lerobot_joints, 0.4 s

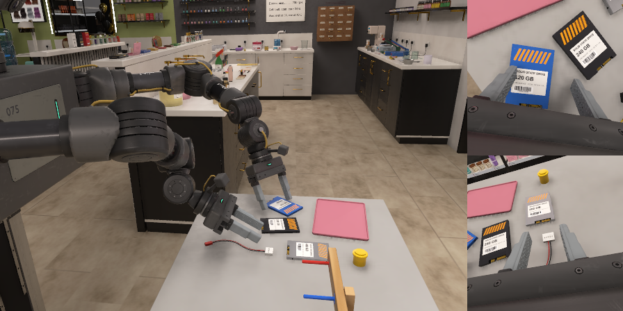R joints 93 -15 -120 88 -80 -54 24, 614 38 60, 87 -1 -50, -1 -100 0, 46. L joints 93 41 -111 88 -42 1 -86, 652 256 29, 35 -34 -87, -69 -72 0, 86. Torso joints 715. Camera 688 -707 524, -15 93 -34, 99 15 -3
{"right_j1.pos": 93.0, "right_j2.pos": -14.9, "right_j3.pos": -120.4, "right_j4.pos": 87.8, "right_j5.pos": -79.6, "right_j6.pos": -53.7, "right_j7.pos": 23.9, "right_grip.pos": 42, "left_j1.pos": 92.8, "left_j2.pos": 41.0, "left_j3.pos": -111.2, "left_j4.pos": 87.7, "left_j5.pos": -41.6, "left_j6.pos": 1.0, "left_j7.pos": -86.3, "left_grip.pos": 78, "t1.pos": 714.8}

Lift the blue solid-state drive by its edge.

{"right_j1.pos": 88.5, "right_j2.pos": -14.2, "right_j3.pos": -122.4, "right_j4.pos": 80.6, "right_j5.pos": -70.0, "right_j6.pos": -56.0, "right_j7.pos": 13.6, "right_grip.pos": 42, "left_j1.pos": 92.0, "left_j2.pos": 37.4, "left_j3.pos": -110.8, "left_j4.pos": 81.2, "left_j5.pos": -41.9, "left_j6.pos": 3.0, "left_j7.pos": -85.6, "left_grip.pos": 78, "t1.pos": 715.6}
